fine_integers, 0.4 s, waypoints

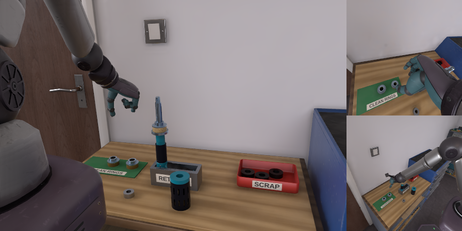R 636 146 227, 24 28 -93, 77 -64 0, 35, tips 15 12 124, 15 81 125, 6 44 74, -10 40 66, -21 39 59. Base. Camera -117 -279 466, 90 31 -30, 31 -95 -5
63558,14622,22715,-26633,-12415,-5093,3514,1488,1229,12436,1491,8106,12539,592,4380,7392,-970,4026,6579,-2148,3916,5946,0,0,0

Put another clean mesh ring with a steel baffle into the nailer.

65574,21805,7095,-26632,-12411,-5141,3505,1495,1202,12437,1478,8049,12542,573,4390,7375,-970,4026,6590,-2131,3918,5953,-18,7,0
